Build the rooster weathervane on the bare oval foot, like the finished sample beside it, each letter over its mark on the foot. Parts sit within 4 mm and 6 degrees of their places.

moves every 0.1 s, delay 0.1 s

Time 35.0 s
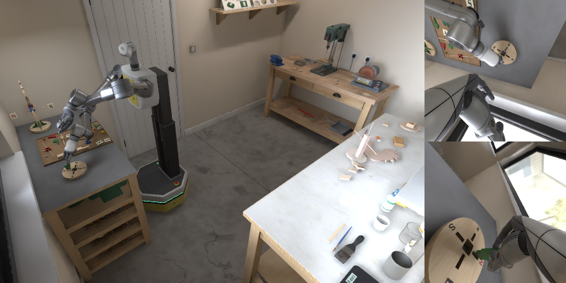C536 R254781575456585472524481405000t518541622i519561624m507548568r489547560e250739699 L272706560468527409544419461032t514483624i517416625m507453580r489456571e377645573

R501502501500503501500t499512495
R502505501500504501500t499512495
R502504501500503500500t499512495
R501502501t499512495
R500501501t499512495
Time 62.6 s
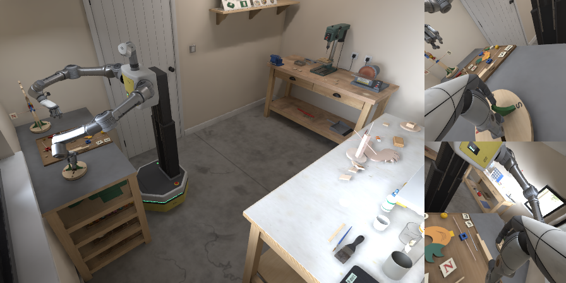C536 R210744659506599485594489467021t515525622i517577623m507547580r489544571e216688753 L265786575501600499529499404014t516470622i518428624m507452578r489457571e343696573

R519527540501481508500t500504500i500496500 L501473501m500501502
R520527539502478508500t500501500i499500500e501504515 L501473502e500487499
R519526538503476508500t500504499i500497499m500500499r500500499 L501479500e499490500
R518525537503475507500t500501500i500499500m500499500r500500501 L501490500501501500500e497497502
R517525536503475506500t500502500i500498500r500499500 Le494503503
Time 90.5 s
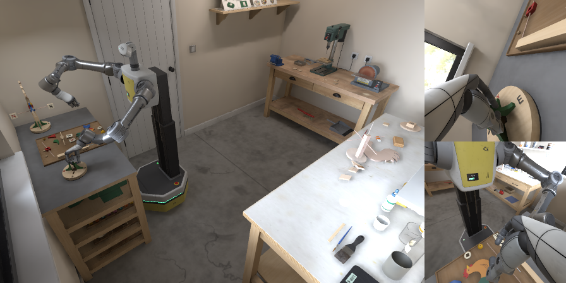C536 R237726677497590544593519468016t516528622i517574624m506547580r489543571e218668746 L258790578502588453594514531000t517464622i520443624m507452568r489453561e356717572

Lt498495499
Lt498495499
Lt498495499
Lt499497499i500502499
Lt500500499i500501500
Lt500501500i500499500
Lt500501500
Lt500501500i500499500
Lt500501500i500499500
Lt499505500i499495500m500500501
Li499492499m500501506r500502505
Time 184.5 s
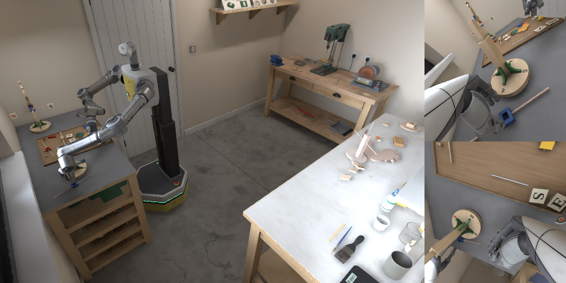C536 R279764619529510405493599508000t518545633i526556635m507553635r489545565e229736741 L273788540500600500580500441040t514477635i525421636m506421635r489457571e357704569

R499500501
R499499502 L501499502
hold
hold
hold
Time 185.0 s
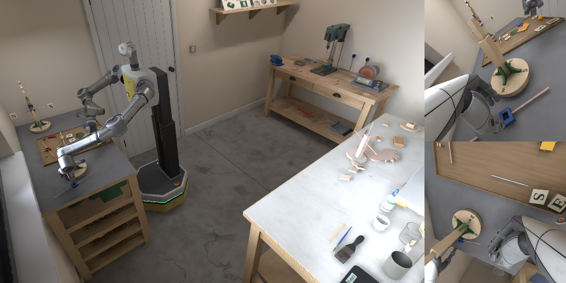C536 R278764619529510405493599508000t518545633i526556635m507553635r489545565e229736741 L273789540500600500581500441040t514477635i525421636m506421635r489457571e357704569

R500500501 L501508502
L501516503
L501519503500499500500
L500515502
L501512502
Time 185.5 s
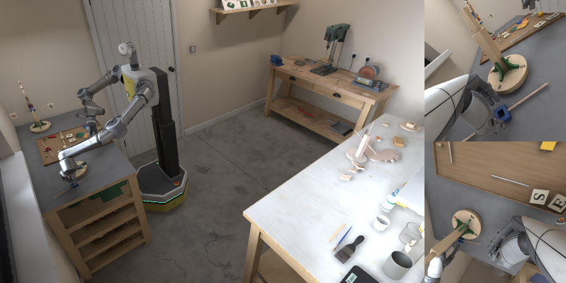C536 R278764618529510405493599508000t518545633i526556635m507553635r489545565e229736741 L273797541500600501581500441040t514477635i525421636m506421635r489457571e355709570

L501508502
L501505502
L501503502
L501501502
hold
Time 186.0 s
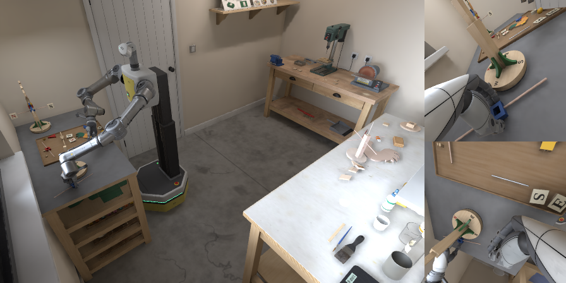C536 R278764619529510405493599508000t518545633i526556635m507553635r489545565e229736741 L273799541500600500581500441040t514477635i525421636m506421635r489457571e354711571

Lt501496500i500502500m500502500
Lt501492500i500505500m500505500
Li500505500
Lt501494500i500506500m500505500
Lt500496498i500502499m500502499
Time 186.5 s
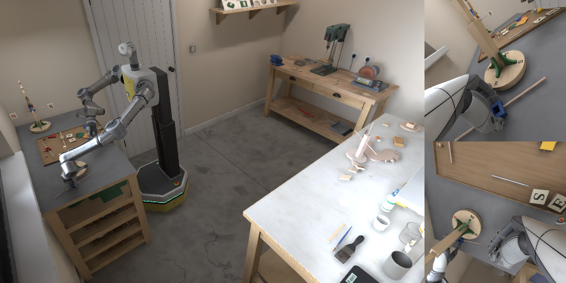C536 R278764619529510405493599508000t518545633i526556635m507553635r489545565e229736741 L273799541500600500581500441031t515472635i526425636m506425636r489457571e354711571

Lt501489497i499504499m500504498r500500498
Lt502482495i499507498m500507497r500500497
Lt502482495i499509498r500500497
Lt501483496m500508498r500500497
L501495502t501483496r500500497
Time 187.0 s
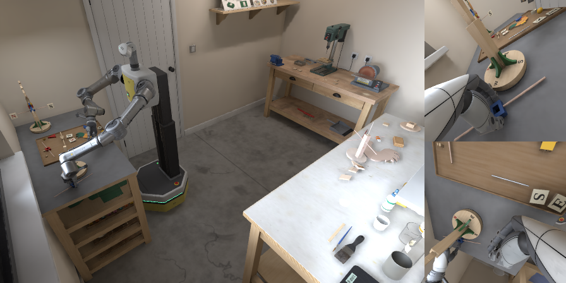C536 R278764619529510405493599508000t518545633i526556635m507553635r489545565e229736741 L273800541500600500581500441029t515471634i526425635m507425635r489457567e354711571

L500492502t501483496r500500497
L500486501t501483495r500500497
L501481502t501483495r500499497e500487497
L501475502t501483495r500499497
L501474502t501484496
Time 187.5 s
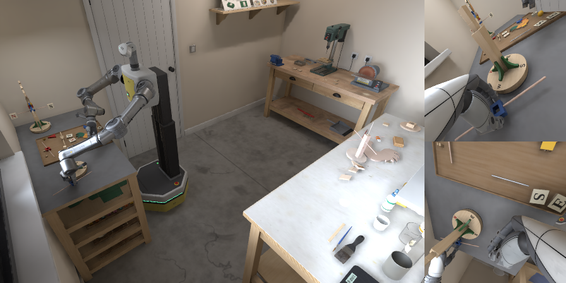C536 R278764619529510405493599508000t518545633i526556635m507553635r489545565e229736741 L273792541500600500581500441029t515470634i526425635m507425635r489456562e357705569

L501482502t501484496r500499498
Lt501484496
Lt501483495r500498499
R500499501 Lt501483495
L500497502t501483495
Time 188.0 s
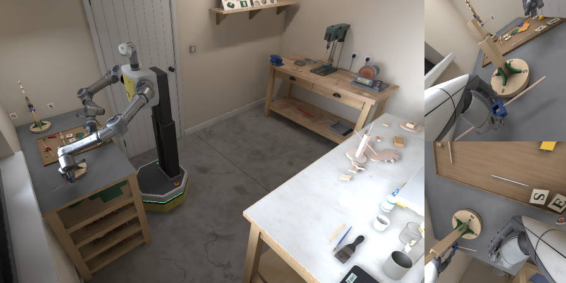C536 R278764618529510405493599508000t518545633i526556635m507553635r489545565e229736741 L273788541500600500581500441029t515470634i526425635m507425635r489454560e358703568

L500485503500502499500t501484496m499508497
L500471504499504499500t501484496
L499457505498506498500t501484496
L498449506498509497500t501483495m500508497e493471500
L497444507498511496500t501483495e487469502
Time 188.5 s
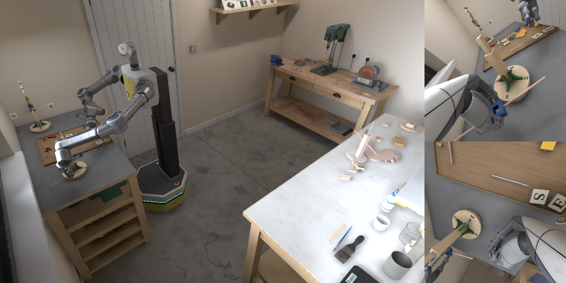C536 R278764618529510405493599508000t518545633i526556635m507553635r489545565e229736741 L273770542503600498574496433029t515471634i526425635m506425635r489453560e359693567

L497443507499513495500t501483496e482473504
L497444508499514495500t501483496e478476506
L497444509499515495500t501483496e477476509
L495444512499515495500t501483495e475476511
L493446517499515495500t501483495e472477512
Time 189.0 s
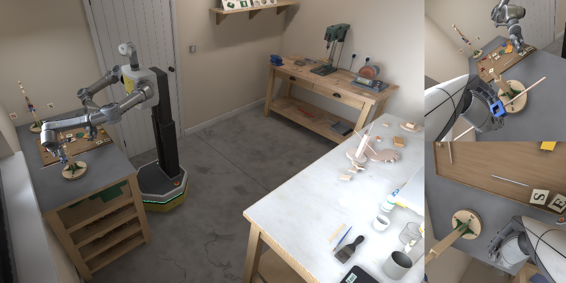C536 R278764618529510405493599508000t518545633i526556635m507553635r489545565e229736741 L271744545509599494556490418029t515471634i526425635m507425635r489453560e352678569

L489453528500515495500t501483495e471480514
L485462536501515495500t501483496e471486516
L481479545501514496500t501483496e471492514
L479495549501513496500t501483496e472497515
L481511546501511497500t501483495
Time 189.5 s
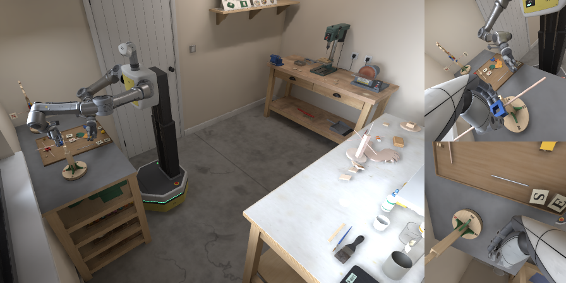C536 R278764619529510405493599508000t518545633i526556635m507553635r489545565e229736741 L263729564514599491533487406029t515471634i526425635m507425635r489453560e341671575

L486521537501509498500t501483495
L493526522501506499500t501483495
L498525509501503499500t501483495
L501515502t501483496
L502505501t501483496
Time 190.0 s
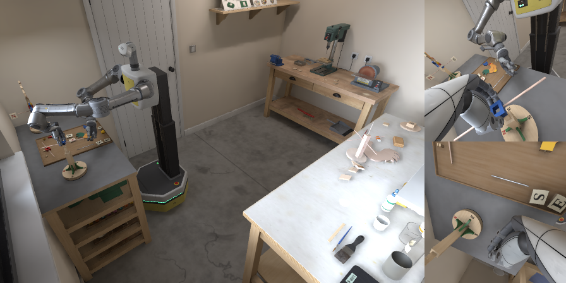C536 R278764619529510405493599508000t518545633i526556635m507553635r489545565e229736741 L259740574517598491523487404029t515471634i526425635m507425635r489453560e335677577

Lt501483496
Lt501483495
Lt501483495
Lt501483495
L501499500t501483495
Lt500483495
